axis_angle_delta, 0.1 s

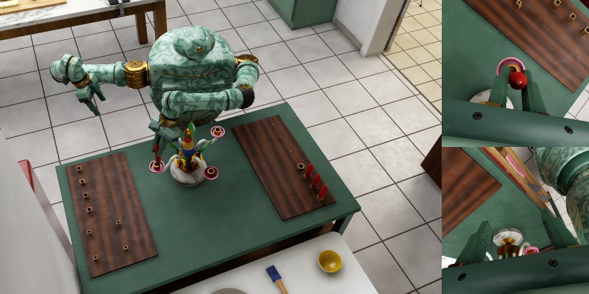R 299 -392 241, 8 33 -94, -97 25 0, 70. L 558 -175 241, 32 -37 -87, -75 -66 0, 18. Base. Camera 1566 -136 1509, -61 12 -78, 14 99 4

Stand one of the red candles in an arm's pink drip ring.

right position: 0.0 0.0 0.0
left position: 0.4 -0.4 -0.1; rotation: 0.98 0.17 -0.05 0.5; gripper: 0.9
